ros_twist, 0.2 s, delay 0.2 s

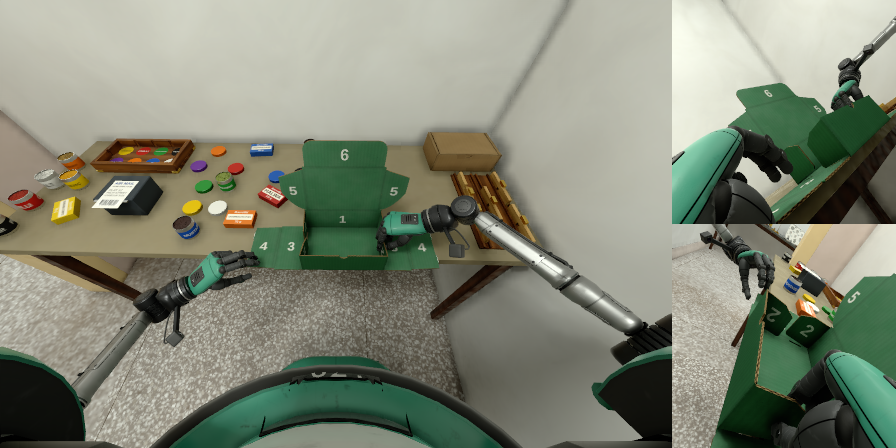R 423 -126 816, -4 28 -96, 23 94 27, 0, tips 13 41 122, 17 52 125, 7 45 62, -10 43 56, -22 42 51. L 371 229 795, 44 -72 -54, -28 46 -84, 50, tips 15 -14 124, 23 -79 125, 6 -79 125, -10 -40 66, -21 -40 60. Base. Head 0 49. Camera 106 0 1345, 60 0 -80, 0 -100 0

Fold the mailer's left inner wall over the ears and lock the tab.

right_twist: {linear: {x: 0.000, y: 0.000, z: 0.000}, angular: {x: 0.00, y: 0.00, z: 0.00}}
right_gripper: {position: 0.000}
right_thumb: {thumb_x: 0.000, thumb_y: 0.000, thumb_z: 0.000}
right_index: {index_x: 0.000, index_y: 0.000, index_z: 0.000}
right_middle: {middle_x: 0.000, middle_y: 0.000, middle_z: 0.000}
right_ring: {ring_x: 0.000, ring_y: 0.000, ring_z: 0.000}
right_little: {little_x: 0.000, little_y: 0.000, little_z: 0.000}
left_twist: {linear: {x: 0.068, y: -0.040, z: 0.026}, angular: {x: 0.02, y: 0.00, z: -0.02}}
left_gripper: {position: 0.051}
left_thumb: {thumb_x: 0.000, thumb_y: 0.000, thumb_z: 0.000}
left_index: {index_x: 0.000, index_y: 0.000, index_z: 0.000}
left_middle: {middle_x: 0.000, middle_y: 0.000, middle_z: 0.000}
left_ring: {ring_x: 0.000, ring_y: 0.000, ring_z: 0.000}
left_little: {little_x: 0.000, little_y: 0.000, little_z: 0.000}
cmd_vel: {linear: {x: 0.000, y: 0.000}, angular: {z: 0.00}}
head: {pan: 0.00, tilt: 0.00}
